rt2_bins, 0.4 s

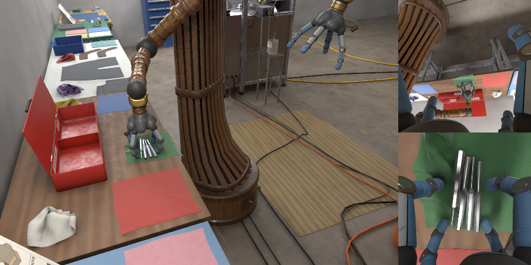R -35 -695 870, 0 0 -100, 100 7 0, 109, tips 0 -65 179, 64 0 179, 0 65 179, -64 0 179. L 561 -263 1241, -29 -18 -94, 94 -22 -25, 195, tips 0 110 179, 146 0 157, 0 -110 179, -146 0 157. Base. Camera 726 -1552 1599, -42 75 -51, 88 47 -3

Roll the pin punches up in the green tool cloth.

0 128 128 127 127 127 130 146 128 136 126 118 128 126 128 117 126 139 128 126 128 128 128 128 128 128 0 128 128 128 128 128 128 128 128 128 128 128 128 128 128 128
